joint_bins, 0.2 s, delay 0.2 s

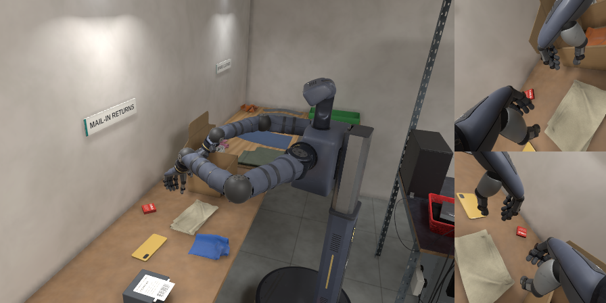R joints 92 -15 -90 62 66 -66 49, 549 240 987, -3 -3 -100, 84 55 -4, 32, tips 15 23 124, 21 70 125, 4 71 125, -12 71 121, -27 73 109. L joints 103 79 -103 103 89 -55 7, 528 396 987, -4 1 -100, -95 31 4, 31, tips 15 -24 124, 21 -70 125, 4 -70 125, -13 -70 122, -28 -72 110. Torso joints 674. Base. Camera -299 1369 1742, 47 -78 -41, -85 -52 3

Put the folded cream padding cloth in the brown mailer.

129 129 128 128 129 128 128 84 128 128 128 128 128 128 128 128 128 128 128 128 128 128 128 129 128 127 128 128 128 128 84 128 128 128 128 128 128 128 128 128 128 128 128 128 128 128 123 128 128 128
